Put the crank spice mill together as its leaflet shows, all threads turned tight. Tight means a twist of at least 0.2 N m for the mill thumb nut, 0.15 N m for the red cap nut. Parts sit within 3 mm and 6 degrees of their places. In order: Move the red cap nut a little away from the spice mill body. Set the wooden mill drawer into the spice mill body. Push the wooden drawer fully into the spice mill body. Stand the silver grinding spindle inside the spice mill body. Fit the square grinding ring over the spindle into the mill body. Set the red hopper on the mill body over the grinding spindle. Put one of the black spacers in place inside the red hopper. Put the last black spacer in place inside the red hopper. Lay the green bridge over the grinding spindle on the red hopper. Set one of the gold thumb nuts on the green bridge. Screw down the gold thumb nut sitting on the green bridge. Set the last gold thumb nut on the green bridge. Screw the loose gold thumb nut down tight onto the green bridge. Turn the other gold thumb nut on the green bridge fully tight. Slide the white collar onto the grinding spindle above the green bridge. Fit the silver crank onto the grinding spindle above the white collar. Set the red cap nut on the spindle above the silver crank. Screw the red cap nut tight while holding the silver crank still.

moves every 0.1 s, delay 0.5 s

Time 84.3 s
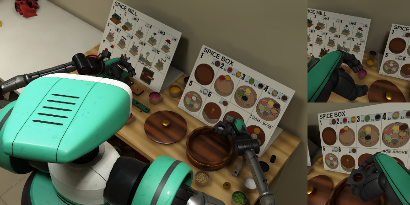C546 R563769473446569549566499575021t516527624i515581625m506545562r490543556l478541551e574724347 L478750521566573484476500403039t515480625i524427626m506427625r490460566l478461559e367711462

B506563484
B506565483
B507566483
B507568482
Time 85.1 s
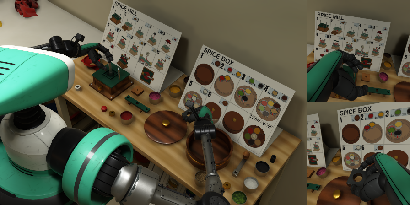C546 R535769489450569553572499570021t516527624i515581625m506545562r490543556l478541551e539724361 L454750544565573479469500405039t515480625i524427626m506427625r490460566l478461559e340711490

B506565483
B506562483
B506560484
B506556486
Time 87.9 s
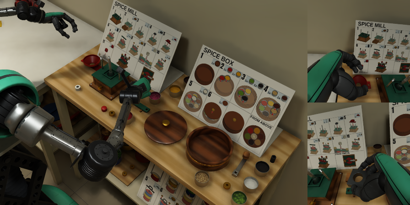C546 R481768529461569561583499555021t514527624i515581625m506545562r490543556l478541551e462725404 L410752596560573469454500411039t515480625i524427626m506427625r490460566l478461559e288712564

R480488523500521500500 L499525497
R480488523500522500500 L500510499
R479488524500521500500e479521547
R479488524500521501500e480515550
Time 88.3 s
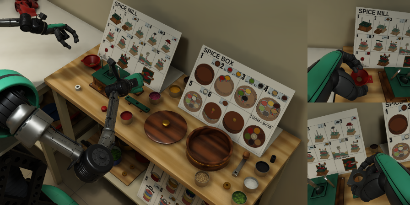C546 R476765536472568567592500538021t514527624i515581625m506545562r490543556l478541551e458733408 L410766595560573468454500411039t515480625i524427626m506427625r490460566l478461559e289716563

R479488524499521501500
R479488524499521500500
R479488524499521500500
R479489524500521500500
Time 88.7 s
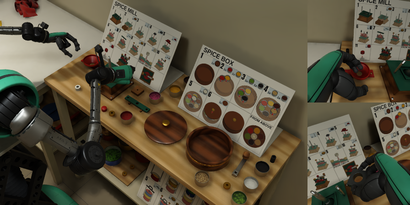C546 R470761545493568573600500510021t514527624i515581625m506545562r490543556l478541551e449746422 L410775594560573468453500412039t515480625i524427626m506427625r490460566l478461559e290720562

R480491524500521500500
R480493523500520500500e475486550
R481495522499520501500t505534486e482478547
R482498521500520501500e487472545
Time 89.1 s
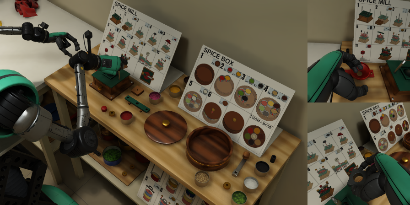C546 R462756556516569571597501477021t514527624i515581625m506545562r490543556l478541551e438751447 L409775594560573468453500412039t515480625i524427626m506427625r490460566l478461559e290720562

R486503517500518500500e489473537
R490506511500514500500e490479527
R495504505e494488514
Re498495505
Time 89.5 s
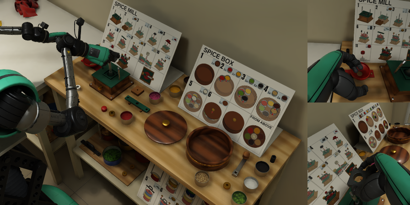C546 R455753565535569564587502451021t514527624i515581625m506545562r490543556l478541551e429746467 L409775594560573468453500412039t515480625i524427626m506427625r490460566l478461559e290720562

R500500499500500500500
hold
R500500499
R501500501499500501500
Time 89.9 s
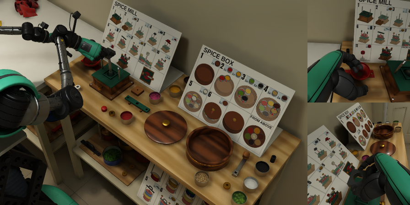C546 R452755570546569556576502435021t514527624i515581625m506545562r490543556l478541551e425738479 L409775594560573468453500412039t515480625i524427626m506427625r490460566l478461559e290720562

R502503502499502501500e501496504
R502507502500502500500e503494504
R501512501500501498500e505496502
R500516500500500497500e505497500
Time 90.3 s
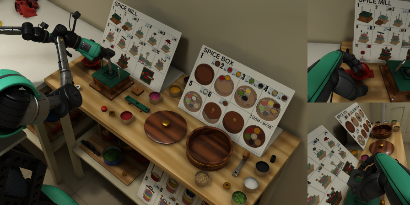C546 R452755570547569556576502434021t514527624i515581625m506545562r490543556l478541551e425737479 L409775594560573468453500412039t515480625i524427626m506427625r490460566l478461559e290720562

R499523499500500496500e503499500
R499526499501500496500e503498501
R500527500500500496500e500498502
R500527500500500496500e497498503
